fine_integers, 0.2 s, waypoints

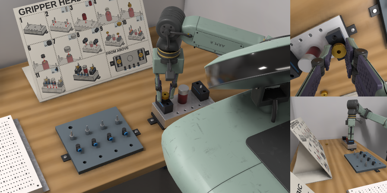R 620 -83 107, 0 0 -100, 44 90 0, 23. Base. Camera -271 483 1070, 64 -36 -68, -47 -88 3
61970,-8322,10683,7030,30605,42,2292,0,0,0

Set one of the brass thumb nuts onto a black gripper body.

61925,-8295,10322,7028,30603,33,0,1,7,0
